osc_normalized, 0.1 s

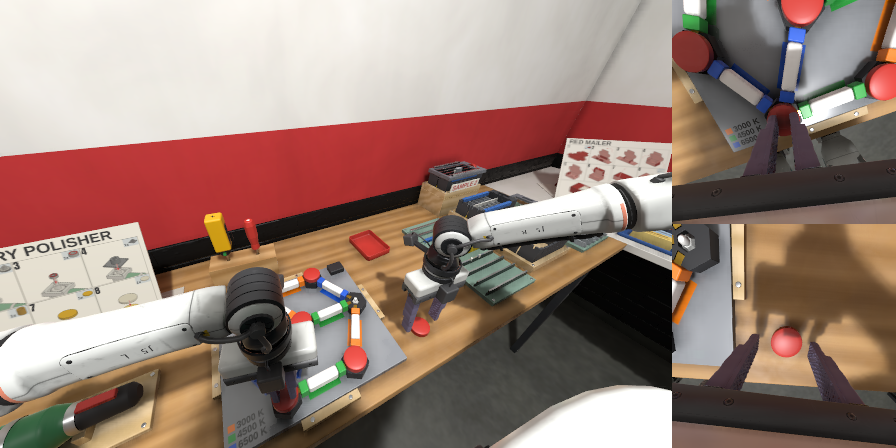R 350 -367 38, 0 0 -100, -7 -100 0, 71. L 339 -26 64, 0 0 -100, -23 -97 0, 18. Base. Head -26 34. Camera 150 -39 545, 74 -36 -56, -43 -90 0

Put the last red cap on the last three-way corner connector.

[0.000, 0.000, 0.000, 0.000, 0.000, 0.000, -0.11, -0.003, 0.000, -0.027, 0.000, 0.000, 0.000, 0.72, 0.000, 0.000, 0.000, 0.000, 0.000]
